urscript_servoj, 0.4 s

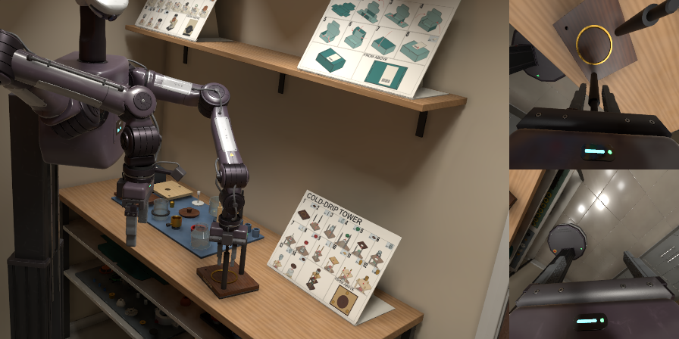R joints 31 129 -30 140 -68 26 125, 269 -396 416, 0 0 -100, 0 -100 0, 110. L joints 84 8 -126 78 -53 1 -110, 462 39 119, 0 0 -100, 100 -4 0, 29. Torso joints 917. Base. Camera 502 -1574 997, 1 94 -33, 99 2 10
servoj([0.5338, 2.2529, -0.5211, 2.4386, -1.1781, 0.4488, 2.1763]) # right
rq_move(0) # right
servoj([1.4647, 0.1434, -2.1905, 1.3686, -0.9245, 0.0120, -1.9200]) # left
rq_move(187) # left
set_torso([0.917])
set_base([0.000, 0.000, 0.0000])

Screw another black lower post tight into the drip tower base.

servoj([1.3408, 0.2149, -1.9881, 1.3370, -1.0598, -0.1200, -1.1874]) # left
set_base([0.000, 0.000, 0.0006])
